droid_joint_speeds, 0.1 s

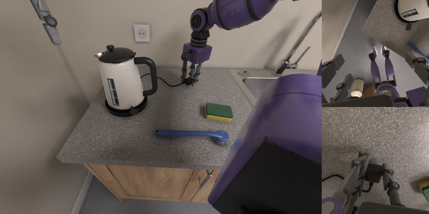R joints 28 128 -24 96 127 -62 98, 485 -529 46, 1 -1 -100, -99 16 -1, 34. L joints 154 56 -81 95 -54 101 -104, 488 -12 307, 0 0 -100, 0 -100 0, 128. Torso joints 366. Camera 182 -55 384, 53 -49 -69, -67 -74 0

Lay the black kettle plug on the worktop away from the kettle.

[0.07, 0.07, -0.20, 0.15, 0.05, 0.16, 0.13, 0.82, 0.01, 0.00, 0.00, 0.01, 0.00, 0.00, 0.01, 0.00, 0.000]
